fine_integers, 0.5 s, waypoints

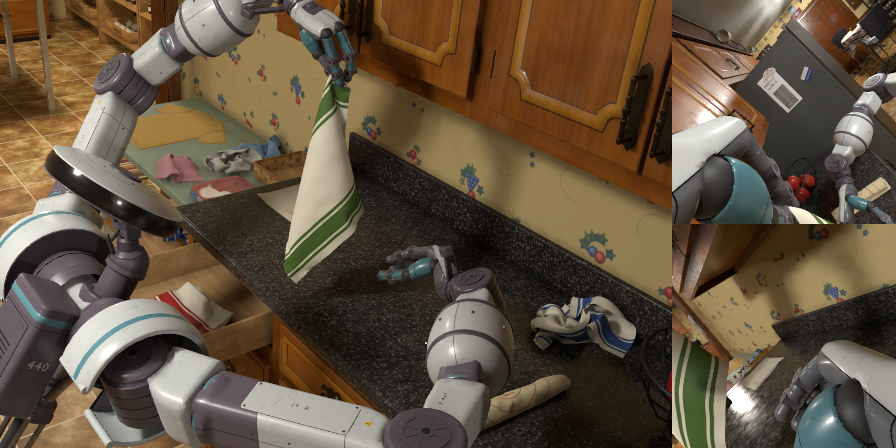R 689 -142 1091, -44 81 -40, 88 48 1, 35, tips 22 30 154, 30 85 154, 6 86 154. L 669 50 1458, 24 -37 -90, 3 93 -37, 0, tips 20 -49 154, 30 -64 155, 5 -61 154. Base. Camera -305 -1171 1957, 55 68 -47, 79 -60 6
68885,-14247,109123,-10391,-17628,-6921,3484,2158,3033,15355,2979,8544,15443,556,8571,15444,66851,4957,145775,-238,28387,-5555,0,2033,-4946,15413,2953,-6408,15532,499,-6062,15382,0,0,0

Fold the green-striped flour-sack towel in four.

71895,-12768,109123,-8928,-18395,-5869,3532,2150,3058,15353,2980,8540,15446,553,8643,15445,66329,4601,145775,1569,28576,-5822,0,2553,-8591,13771,2842,-3953,14416,662,-5130,14878,14,-8,0
